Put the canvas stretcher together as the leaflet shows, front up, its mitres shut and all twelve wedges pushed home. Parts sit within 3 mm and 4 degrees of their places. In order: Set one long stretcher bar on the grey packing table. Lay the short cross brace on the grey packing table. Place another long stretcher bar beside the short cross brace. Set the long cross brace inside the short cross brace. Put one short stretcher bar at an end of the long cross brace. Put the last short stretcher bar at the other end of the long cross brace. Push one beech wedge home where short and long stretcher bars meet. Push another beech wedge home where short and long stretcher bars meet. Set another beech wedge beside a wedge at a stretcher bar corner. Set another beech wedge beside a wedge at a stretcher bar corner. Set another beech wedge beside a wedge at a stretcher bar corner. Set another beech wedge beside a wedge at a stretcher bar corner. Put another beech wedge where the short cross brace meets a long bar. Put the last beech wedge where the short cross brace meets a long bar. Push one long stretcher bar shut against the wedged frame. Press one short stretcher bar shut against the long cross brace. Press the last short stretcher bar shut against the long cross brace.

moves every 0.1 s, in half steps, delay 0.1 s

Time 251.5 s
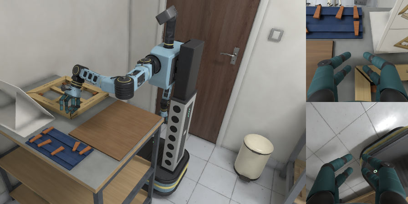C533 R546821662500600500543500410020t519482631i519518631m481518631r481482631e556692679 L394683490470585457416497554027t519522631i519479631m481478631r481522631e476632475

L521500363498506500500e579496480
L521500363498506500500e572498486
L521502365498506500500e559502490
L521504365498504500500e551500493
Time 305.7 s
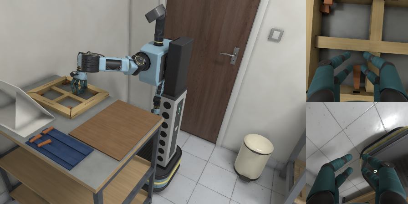C533 R530821671500600500543500410020t519482631i519518631m481518631r481482631e540692689 L389692563484594469411500545027t519522631i519478631m481483633r481516633e426620512

hold
hold
L504498500502502498500
L504498502
hold
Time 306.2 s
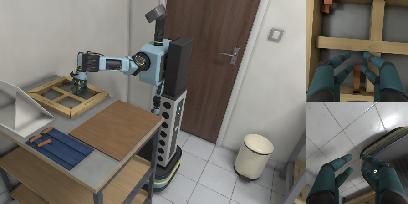C533 R530821671500600500543500410020t519482631i519518631m481518631r481482631e540692689 L389692563484594470411500545027t519522631i519478631m481483633r481516633e426619512

L504498502
L505498507
L509498511e496508502
L511498513e493510505
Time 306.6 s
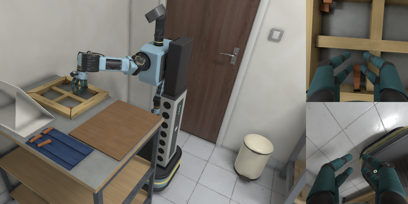C533 R530821671500600500543500410020t519482631i519518631m481518631r481482631e540692689 L390692564485594470411500546027t519522631i519478631m481483633r481516633e426619513

L511498513e493510505
L507498511
hold
L504500502
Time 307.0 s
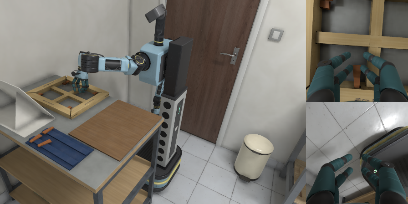C533 R530821671500600500543500410020t519482631i519518631m481518631r481482631e540692688 L391692566485594470411500546027t519522631i519478631m481483633r481516633e425620514

hold
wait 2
L505498507502500498500
L511498513e495504508
L514498520e493506509
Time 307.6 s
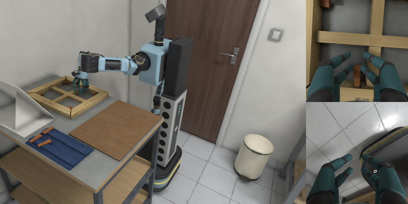C533 R530821671500600500543500410020t519482631i519518631m481518631r481482631e540692689 L391692567485594471411500546027t519522631i519478631m481483633r481516633e425621514

L514500522e491508513
L510500515
hold
hold
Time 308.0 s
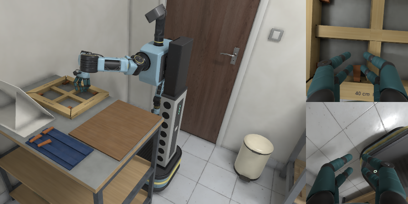C533 R530821671500600500543500410020t519482631i519518631m481518631r481482631e540692689 L393692570485595471411500546027t519522631i519478631m481483633r481516633e424621515

hold
Lm500493500r500504500
Lm500489500r500507500
Lr500509500
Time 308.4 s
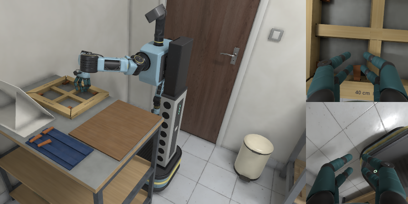C533 R530821671500600500543500410020t519482631i519518631m481518631r481482631e540692689 L393692570486595471411500546027t519522631i519478631m481482633r481517633e424622515

Lm500489499r500506499
Lm500496499r500500499
Lm500500499r500496499
Lr500495499
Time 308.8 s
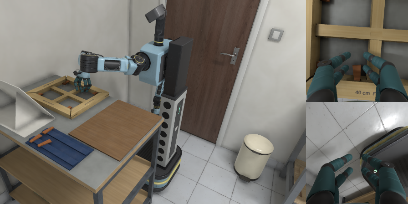C533 R530821671500600500543500410020t519482631i519518631m481518631r481482631e540692689 L393692570486595471411500546027t519522631i519478631m481471632r481522632e424622515

Lm500502499r500497499
Lr500499499
hold
Lr500501500
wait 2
L497500492
L494500483
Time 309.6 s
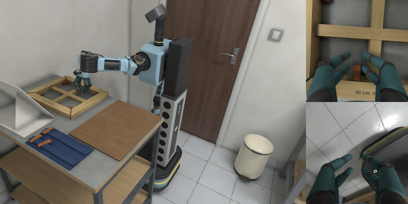C533 R530821671500600500543500410020t519482631i519518631m481518631r481482631e540692689 L393692570486595471411500546027t519522631i519478631m481474631r481519631e424622515

L493500475500502500500e508520481
L497500472500504498500e511524477
L507500473498508496500
L519500476499510494500
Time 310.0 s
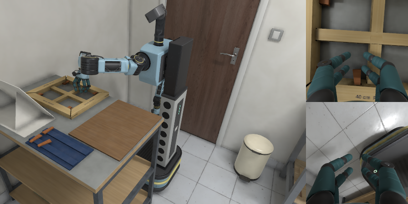C533 R530821671500600500543500410020t519482631i519518631m481518631r481482631e540692688 L392693566486595471412501547027t519522631i519478631m481474631r481519631e425625511

L524500484498510496500
L525498491498508496500
L516498502
L509498509
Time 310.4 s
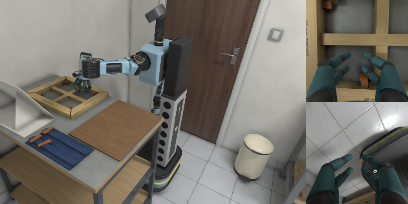C533 R530821671500600500543500410020t519482631i519518631m481518631r481482631e540692688 L395693564487595471414504551027t519522631i519478631m481474631r481519631e427626509

L502498514
L500498516
L502498514
L505498513
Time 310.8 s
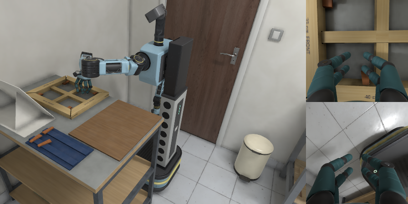C533 R530821671500600500543500410020t519482631i519518631m481518631r481482631e540692688 L395693566487595471415504552027t519522631i519478631m481474631r481519631e426625511

L505498509
L504498504
L500498498
L497496494
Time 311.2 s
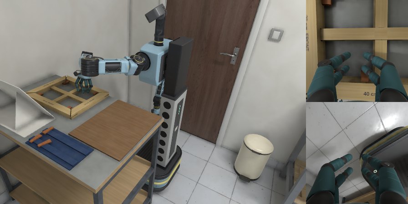C533 R530821671500600500543500410020t519482631i519518631m481518631r481482631e540692688 L396692567487595471415504552027t519522631i519478631m481474631r481519631e425625512

L493482493
L486468498
L475464507
L464470512
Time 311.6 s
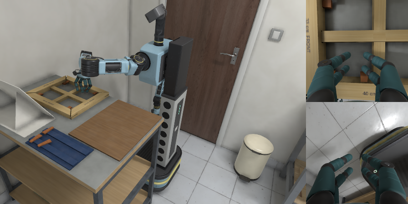C533 R530821671500600500543500410020t519482631i519518631m481518631r481482631e540692688 L394690567487595471415504552027t519522631i519478631m481474631r481519631e425624512

L471482511500502500500
hold
hold
hold
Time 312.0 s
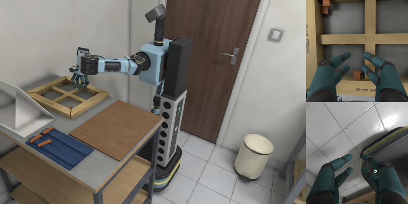C533 R530821671500600500543500410020t519482631i519518631m481518631r481482631e540692688 L389687568488595471415505552027t519522631i519478631m481474631r481519631e424623514

L502498500
hold
L500496478m500505500r500502500
L497490435498504504500
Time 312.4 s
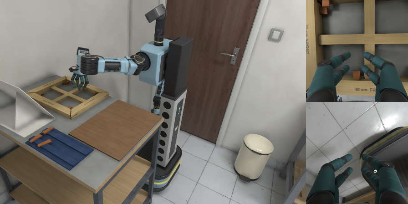C533 R530821671500600500543500410020t519482631i519518631m481518631r481482631e540692688 L389687568487595471415504552027t519522631i519478631m481474631r481520631e424623513

L497484397496506504500
L496484373495508506500
L497488365493508505500
L495492365493508505500
